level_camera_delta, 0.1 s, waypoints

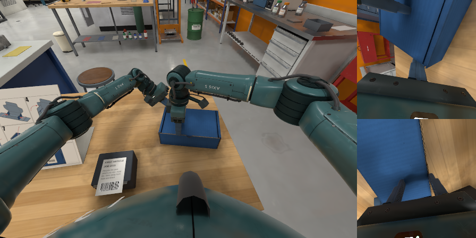R 4 439 374, 1 100 -7, -11 -7 -99, 62. L -29 461 511, 70 71 -6, -71 70 8, 0. Base. Head 4 47. Camera 530, 0 73 68, 100 0 0

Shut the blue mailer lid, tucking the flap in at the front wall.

R501489497496500500501 L483488507500500500501 B500500500 E497497
